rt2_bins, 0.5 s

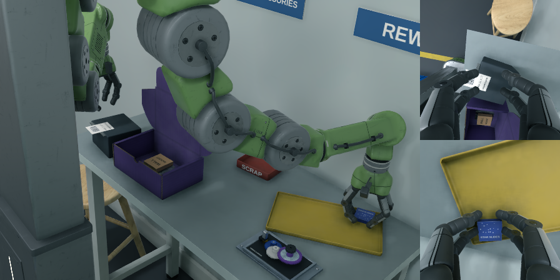R 594 -291 818, 0 0 -100, -38 92 0, 22, tips 18 -21 144, 18 18 144, -18 29 146, -18 -30 146. L 270 439 939, 1 0 -100, 97 22 1, 40, tips 18 28 147, 18 -28 147, -18 -28 147, -18 28 147. Base. Camera -375 -799 1581, 58 66 -48, 77 -64 5

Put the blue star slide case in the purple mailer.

0 123 134 160 128 128 128 211 128 128 128 128 128 128 128 128 128 128 128 128 128 128 128 128 128 128 174 128 128 128 128 128 128 128 128 128 128 128 128 128 128 128
